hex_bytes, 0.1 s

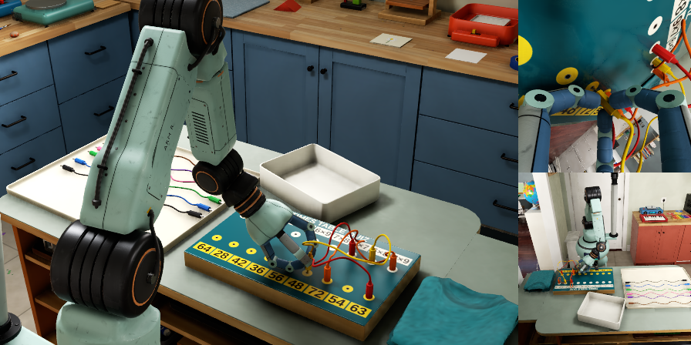R 78 805 1074, 67 72 -20, 71 -69 -14, 12, tips 0 -14 133, 12 7 133, -12 7 133. Base. Camera 1669, -1 49 87, 100 2 0

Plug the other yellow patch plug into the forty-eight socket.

8037FA80083B80E7E2FFF800800800800800800800800800800800800
